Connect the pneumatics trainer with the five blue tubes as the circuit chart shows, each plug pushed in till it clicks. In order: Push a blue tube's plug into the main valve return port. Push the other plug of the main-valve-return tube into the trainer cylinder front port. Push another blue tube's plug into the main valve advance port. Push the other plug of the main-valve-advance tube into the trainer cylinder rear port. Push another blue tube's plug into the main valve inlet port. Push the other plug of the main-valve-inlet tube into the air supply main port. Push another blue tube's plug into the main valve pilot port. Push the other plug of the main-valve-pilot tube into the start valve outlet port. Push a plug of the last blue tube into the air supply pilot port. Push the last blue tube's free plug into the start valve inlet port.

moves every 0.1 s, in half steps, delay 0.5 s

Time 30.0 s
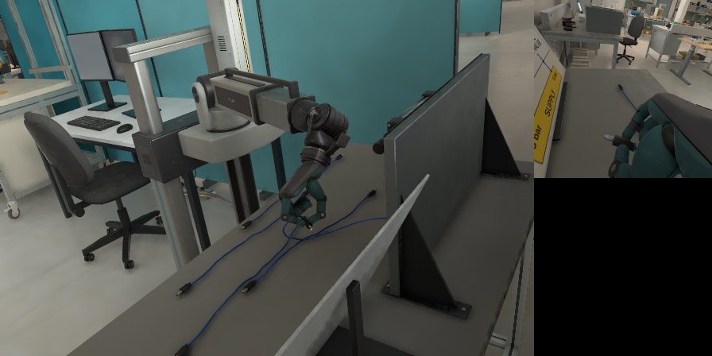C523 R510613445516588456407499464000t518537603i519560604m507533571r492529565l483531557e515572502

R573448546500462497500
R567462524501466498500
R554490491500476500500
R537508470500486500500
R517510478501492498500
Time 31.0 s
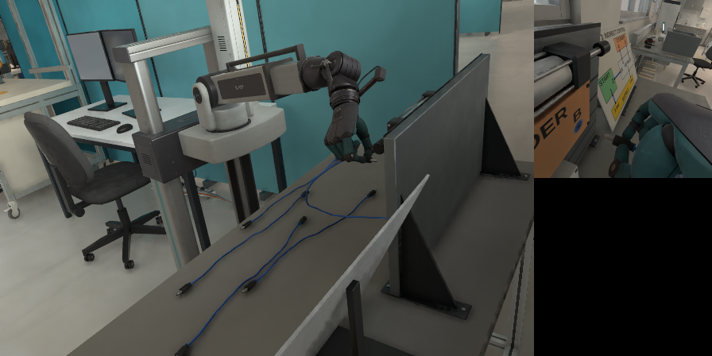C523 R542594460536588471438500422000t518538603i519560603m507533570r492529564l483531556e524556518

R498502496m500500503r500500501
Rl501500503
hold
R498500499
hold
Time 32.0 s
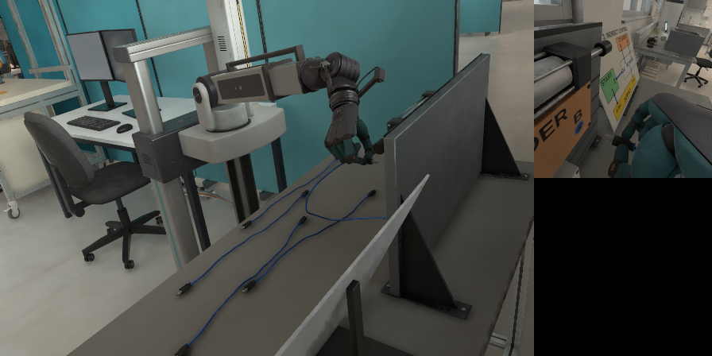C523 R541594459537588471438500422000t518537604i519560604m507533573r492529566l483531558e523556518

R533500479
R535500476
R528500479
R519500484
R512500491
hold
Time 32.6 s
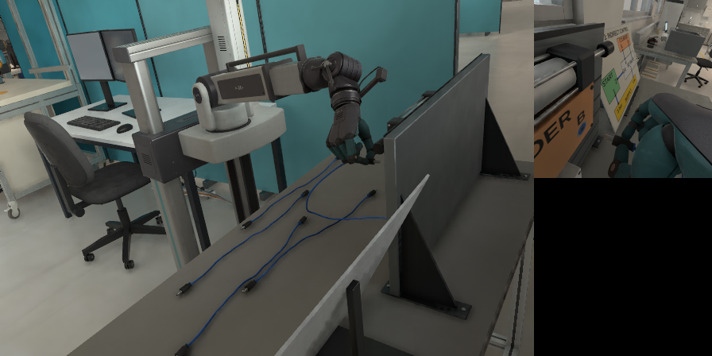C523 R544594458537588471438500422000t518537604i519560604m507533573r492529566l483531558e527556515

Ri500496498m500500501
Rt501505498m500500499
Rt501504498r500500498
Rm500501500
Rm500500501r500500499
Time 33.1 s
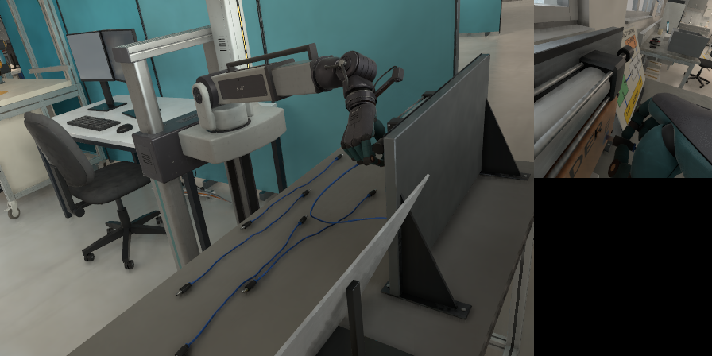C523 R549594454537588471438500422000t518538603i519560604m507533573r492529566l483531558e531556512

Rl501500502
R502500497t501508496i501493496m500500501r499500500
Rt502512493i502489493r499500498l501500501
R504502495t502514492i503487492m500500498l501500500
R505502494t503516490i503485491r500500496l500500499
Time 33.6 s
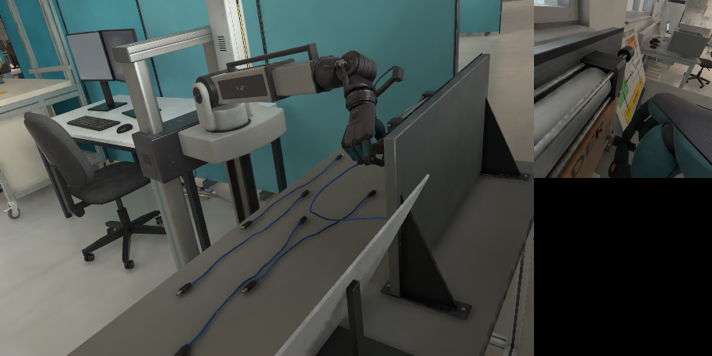C523 R549594454537588471438500422000t518538604i519560604m507533573r492529566l483531558e531556512

R506500492t504519487i504484490m500500497
R508500493t505521484i504483488l500500499
R509502492t505523482i504482487
R509502492t505524480i505481486
R510502490
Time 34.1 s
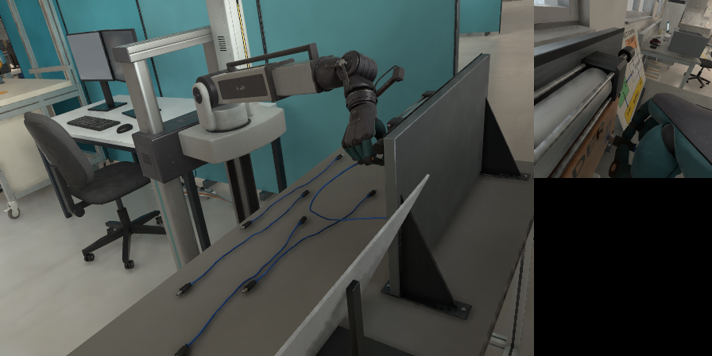C523 R549594454537588471438500422000t517538604i519559603m507533573r492529566l483531558e531556511

R513502490
R514502488
R515502486
hold
R509502492t505523482i505481485m500500499
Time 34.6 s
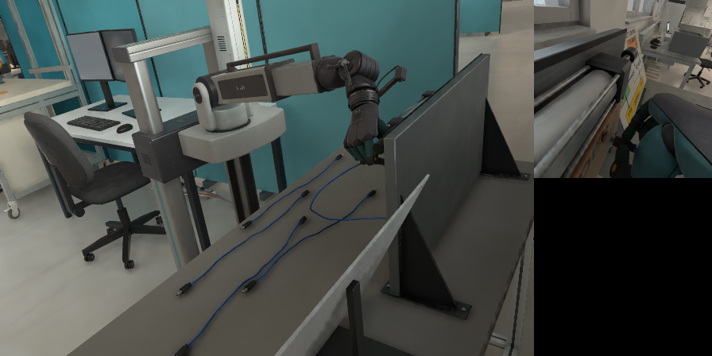C523 R550594453537588471438500422000t516538604i519558603m507533570r492529564l482531557e532556510

hold
hold
R502502497
R497502500
R496502502
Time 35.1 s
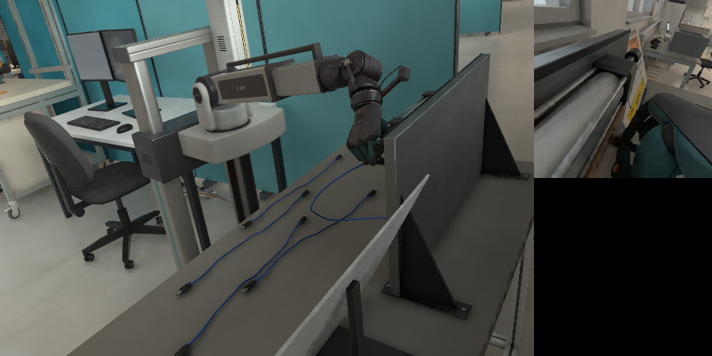C523 R551594452537588471438500422000t516538604i519558603m507533570r492529564l482531557e534556509

hold
Rt504520485i504484488r500500498l501501500
Rt503519485i503484489
Rt503516489i503487492r500500499l501500500
Rt501506497i501495498r499500500l500500501
R500498500t499500500i499500500r500500501l500499501
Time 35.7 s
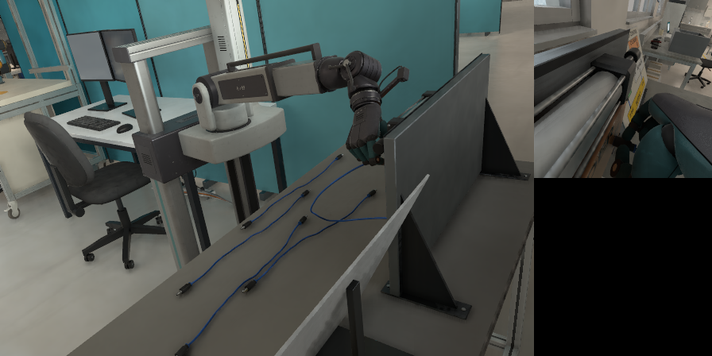C523 R551594452537588471438500422000t517538604i519558603m507533570r492529564l482531557e533556510

Rt500499500i500501500
Ri500501500
Rt500499500
R500500497t500497500i500502500
Rt500492500i499507501m500500505r500500503l500500502
Rt500491500i498510502m500501510r499501506l500501508
Rt500494500i498506501m499501511l500501506
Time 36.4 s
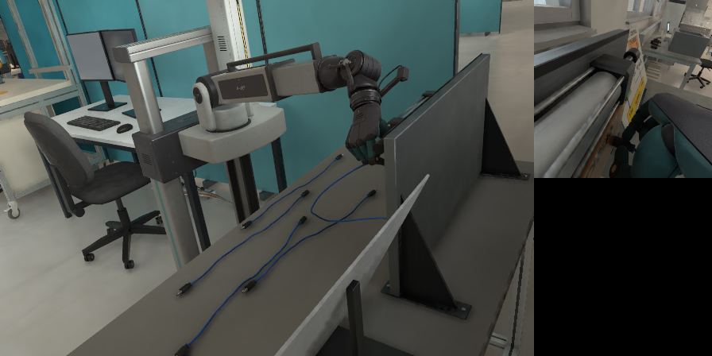C523 R551594452537588471438500422000t517536605i519560603m507533570r492529564l482530557e533555510

R500500500t500498499i499502501m499503510l500502509
R496486505500502500500m499503507r500500505
R489466512500504500500r500500505l500501506
R470458530500508500500m500501503r500501504
R447460551500514500500r500501503
R432476562500524500500l501501502
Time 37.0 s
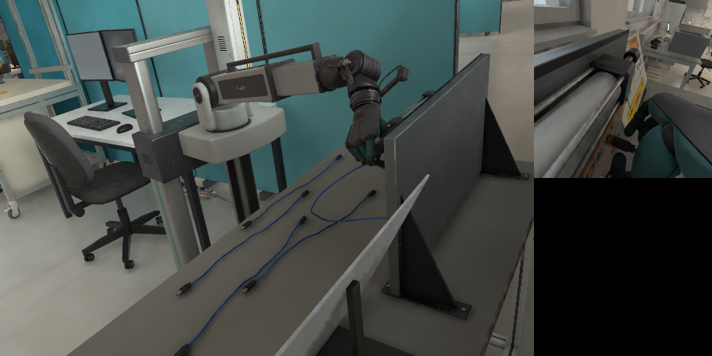C523 R551594452537588471438500422009t517527605i517569605m507533580r492530571l482531563e533555510

R423492560500532500500
R418504554502536501500
R416510550502538501500
R420516538502540501500
R423520523502540501500
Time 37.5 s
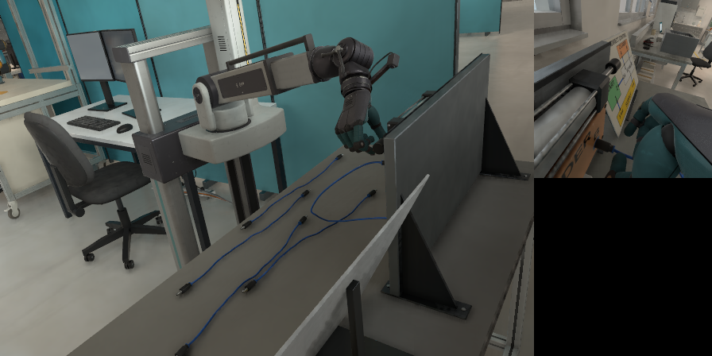C523 R543585460535588468432500427010t517527604i517569606m506536586r492531577l482532569e527548520

R428528504502540501500
R430534488502540501500
R434542468502540501500
R437546453502538501500
R440550443502538501500
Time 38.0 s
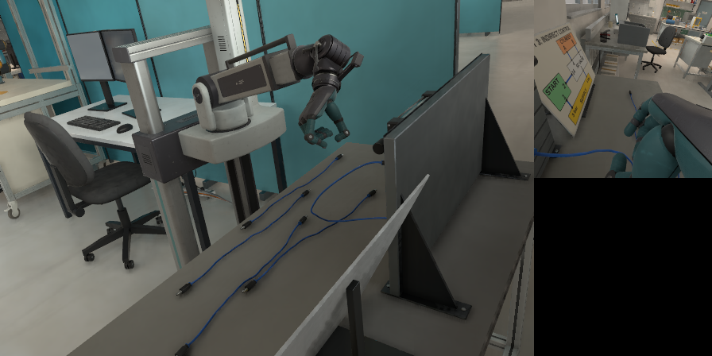C523 R522587473523588458412500453010t517527604i517568606m506536586r492531578l482532570e518551529

R440552440500538503500
R441552439499538502500
R441552439500540500500
R439550437500540500500
R441550439502538501500
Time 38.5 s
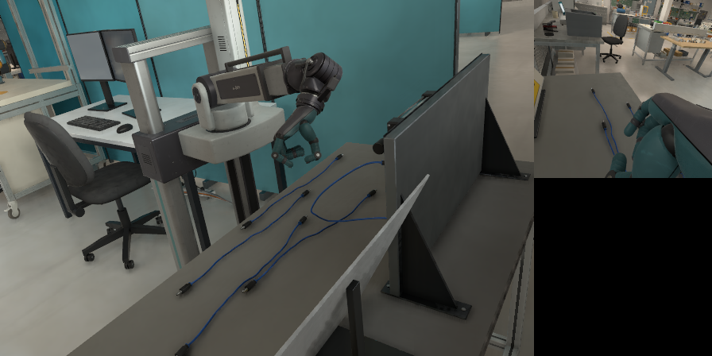C523 R503597467507588454401501486010t517527604i517568606m506536586r492531578l482532570e514559516

R445556444500538500500
R454562451500538500500
R469574467500538500500
R488586483500536500500
R496584495500534500500
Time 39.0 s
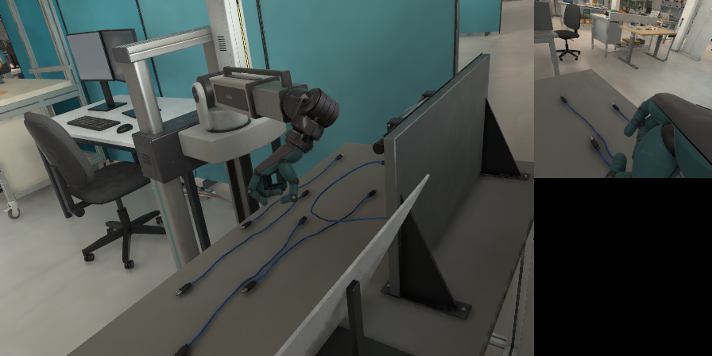C523 R486611451490588454402500521010t517527604i517568606m506536586r492531578l482532570e509571491

R501574498502528501500
R501546498502518501500
hold
R502502501
hold
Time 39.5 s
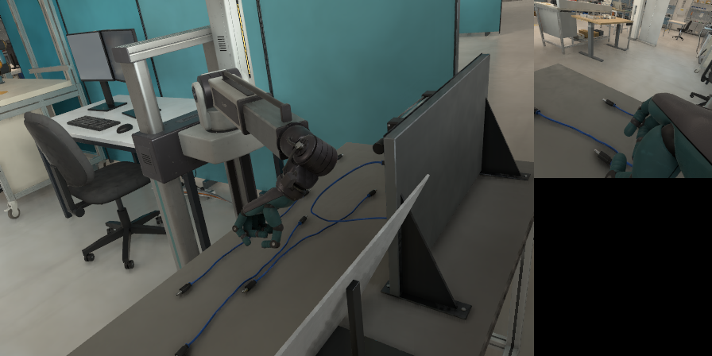C523 R477630443476588460415501553010t517527604i517568606m506536586r492531578l482532570e507588473

hold
hold
hold
hold
hold
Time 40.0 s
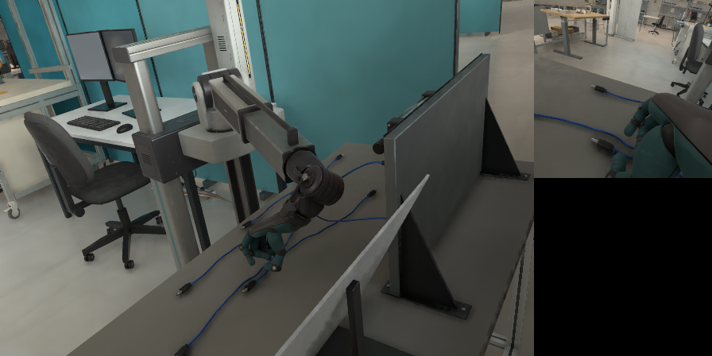C523 R477638443471588463421500562010t517527604i517568606m506536586r492531578l482532570e508593470

R485514494500502500500t500498500i500502500
R468530489500504500500t500494501i500506500
R467534488t499492502i499508500
R477530491500502500500
R488524493
R494518495
R497516498
R498514499
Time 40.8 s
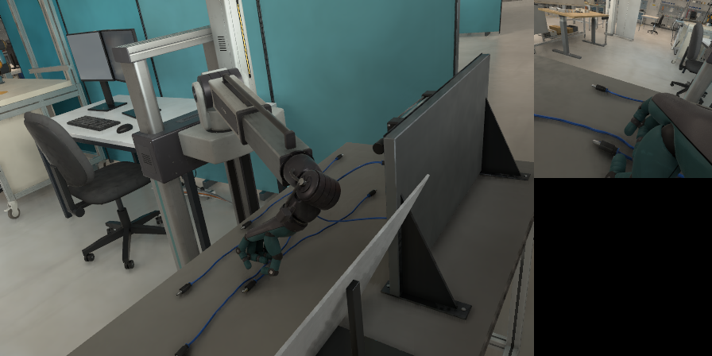C523 R473642441470588464422500563015t517524605i517572606m506536586r492531578l482532570e503597468

R500510497
hold
Ri500501500
hold
Rt500501499i500498500
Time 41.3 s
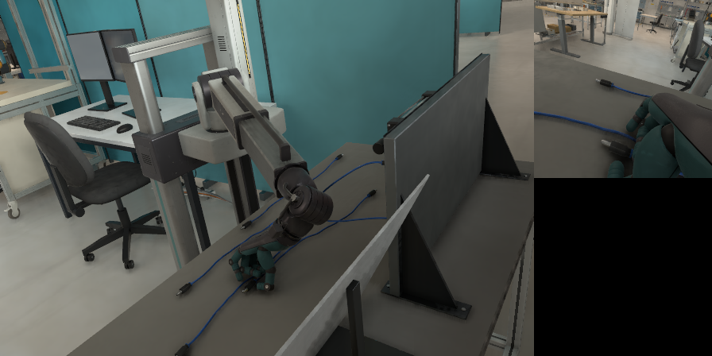C523 R470647440470588464423500564022t516519606i516577605m506536586r492531578l482532570e502601466

R504506495t500504498i500495500
R506504492
Rt500505499i500495500
Rt500505500i500496501
Rt501504500i501496501
Ri501496500
Rt500502500i500495500
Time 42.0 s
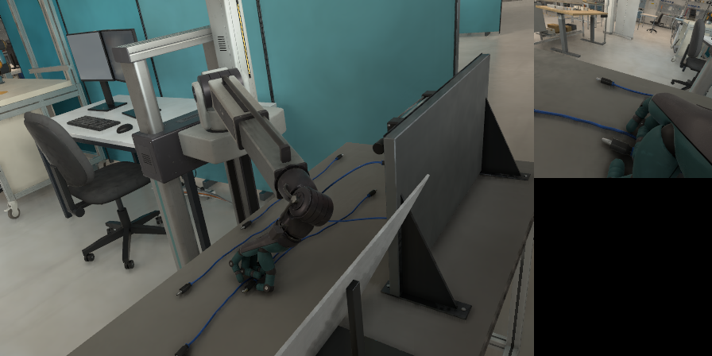C523 R471648440470588464423500563017t517522604i517574605m506536586r492531578l482532570e502601466

Rt500502500i500495500
Rt500502500i500496500
Rt500503500i500496500
Ri501495500
Rt500503500
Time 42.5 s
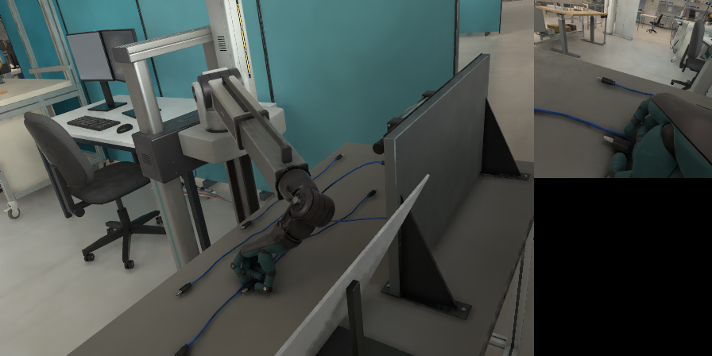C523 R471648439470588464423500564009t518528604i518568605m506536586r492531578l482532570e502601465

Rt500503500i501495499
Rt500503500i501495499
Rt500503500i501495498
Rt500500499i500498499
Rt500504498i500495497m500500498r500500498l501500499
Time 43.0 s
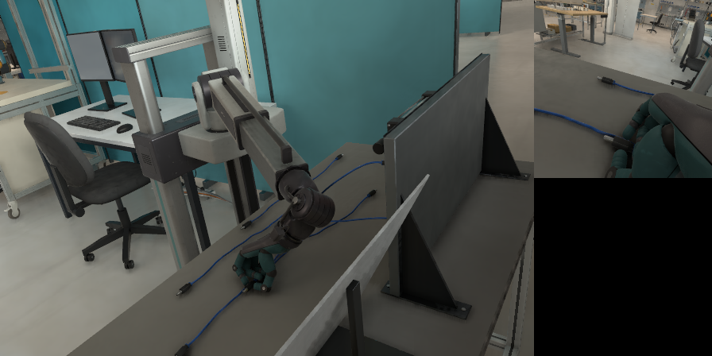C523 R471648439470588464423500563002t518532604i519561605m506536586r492531578l482532570e502602465

Rt500508496i501492495m500498496r500499496l501499496
Rt500506498i501494497m500498496
Rt500504498i501495497m500498496r500499496l502499496
R501488498m500498496r500499496l501499496
R501472498500498500500t500504498i501494497m500499496r500499496
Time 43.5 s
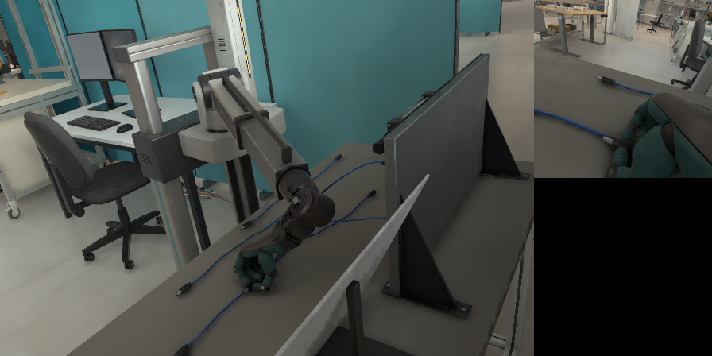C523 R471648439470588464423500563000t518533604i519557604m506536586r492531578l482532570e502602465

R506444505502488501500t500503498i501495497m500499496r500499496l501499496
R516416512502476504500m500499496r500499496l501500497
R533404522502470504500m500499496r500499496
R546404529501470506500t500504497i501494496m500500497r500500496l500501498
R552410534501470506500t500505497i502493496m500500497r500500496l500500498
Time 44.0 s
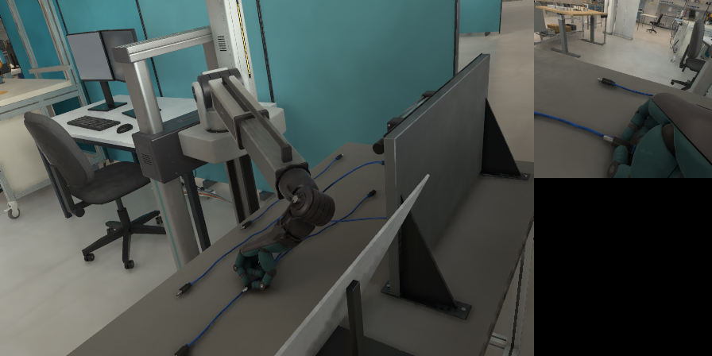C523 R471645439470588464422500563000t518536604i519558604m506533580r492530572l483531564e502599466

R555410536501468506500i502492495m500500497l500500498
R557414537501468506500t500506496i502491495m500500497r500500497
R557416540501470506500t500507495m500500497r499500497
R560424547502468507500l501500499
R564434555501466506500
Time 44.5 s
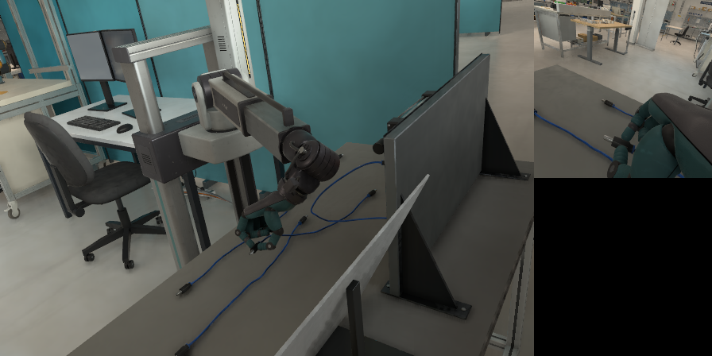C523 R480622445477588459409496542000t518536604i519558604m507532574r492529567l483531559e509580480

R567450564501466506500
R568464573501468506500
R570478580501468506500
R570490584499468504500
R568498586499468504500
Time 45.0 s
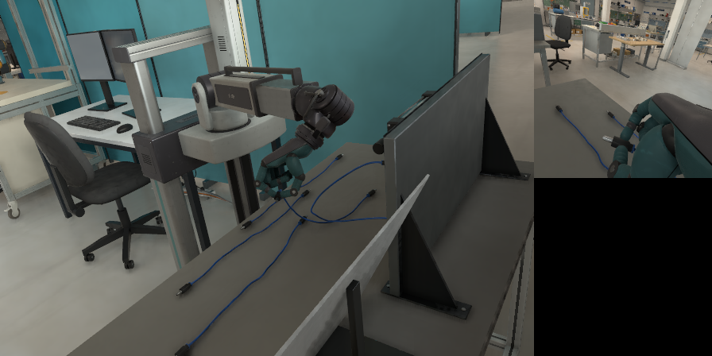C523 R496601457486588454401491514000t518536604i521557604m507532571r492529564l483531557e519564500

R568502586499468504500
R569508581499468504500
R573514576499466504500
R573530559499464504500
R574548538499464504500t501507495
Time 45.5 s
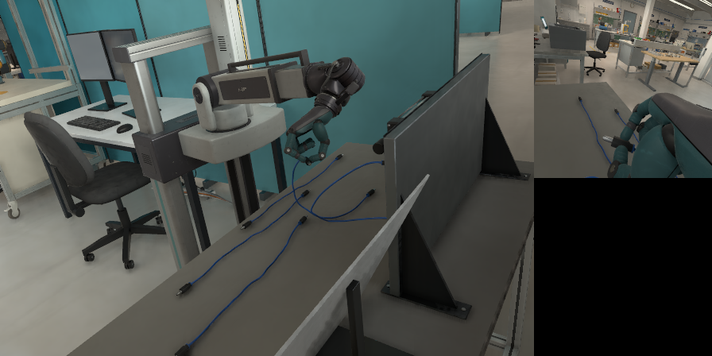C523 R514595478495587451402486484000t518536604i521557604m507532570r492528564l483531557e528561528

R570568510499464504500
R562580487499464504500
R555588469498466503500
R554590461498468503500
R551586455498470503500
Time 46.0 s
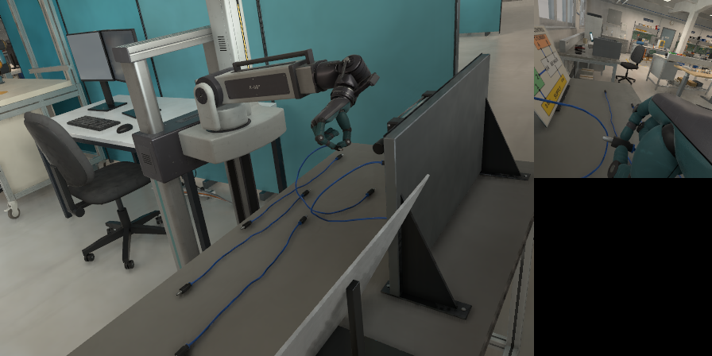C523 R534601495506586450412481456000t518536604i521557604m507532570r492528564l483531557e534567551

R546578452499472502500
R538564449499476502500
R531544448498484499500
R521526461498490499500
hold
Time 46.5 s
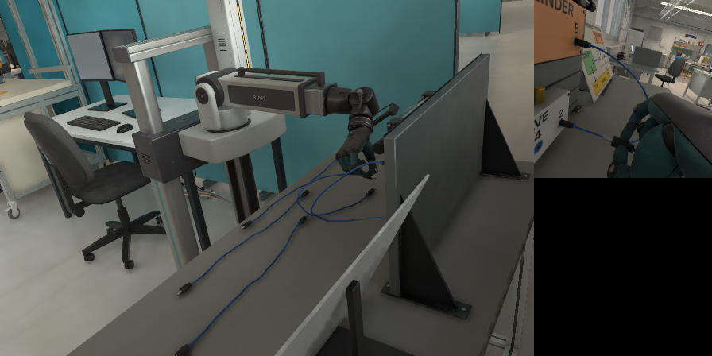C523 R549623488517586451430475433000t518536604i521557604m507532570r492528564l483531557e538586549

Rt501507495m500500499
Rt501505497i499494497r500500498
Rt501503498i499495498m500500501r500501499l501500501
Rt501503497m500500502l501500502
R500502497i501495497m500500503r500501500l501500503
